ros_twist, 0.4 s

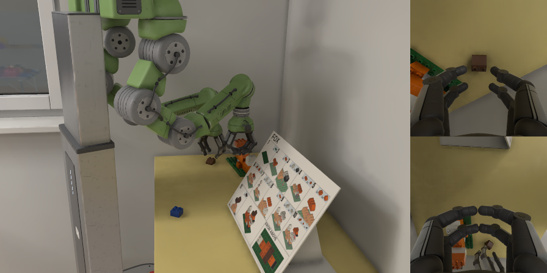R 404 -137 131, 0 0 -100, -97 26 0, 0, tips 18 -9 130, 18 7 130, -18 7 131, -18 -7 131. L 437 107 45, 12 7 -99, -47 88 0, 42, tips 18 29 147, 18 -29 146, -18 -28 146, -18 29 146. Base. Camera -371 -1210 654, 48 82 -33, 87 -50 1

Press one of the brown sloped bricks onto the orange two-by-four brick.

right_twist: {linear: {x: 0.000, y: 0.000, z: 0.000}, angular: {x: 0.00, y: 0.00, z: 0.00}}
right_gripper: {position: 0.000}
right_thumb: {thumb_x: -0.001, thumb_y: 0.039, thumb_z: -0.034}
right_index: {index_x: 0.000, index_y: -0.059, index_z: -0.051}
right_middle: {middle_x: 0.000, middle_y: -0.057, middle_z: -0.053}
right_ring: {ring_x: 0.000, ring_y: 0.056, ring_z: -0.053}
left_twist: {linear: {x: 0.001, y: 0.001, z: -0.043}, angular: {x: 0.00, y: 0.00, z: 0.00}}
left_gripper: {position: 0.034}
left_thumb: {thumb_x: 0.000, thumb_y: -0.016, thumb_z: 0.000}
left_index: {index_x: 0.000, index_y: 0.013, index_z: 0.000}
left_middle: {middle_x: 0.000, middle_y: 0.013, middle_z: 0.000}
left_ring: {ring_x: 0.000, ring_y: -0.013, ring_z: 0.000}
cmd_vel: {linear: {x: 0.000, y: 0.000}, angular: {z: 0.000}}
